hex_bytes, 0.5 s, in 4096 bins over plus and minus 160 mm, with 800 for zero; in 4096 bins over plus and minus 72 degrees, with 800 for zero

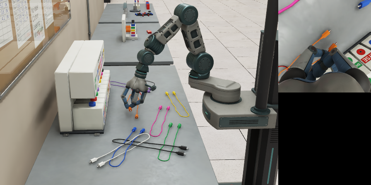R -44 746 1689, -28 95 -16, -95 -29 -7, 0, tips 0 4 148, -23 0 94, 0 19 156, 14 0 121. Base. Camera 789, 0 37 93, 100 1 0

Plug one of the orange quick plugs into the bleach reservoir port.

7DA8287348AF7A7894FFF800800800800800800800800800800800800800800800
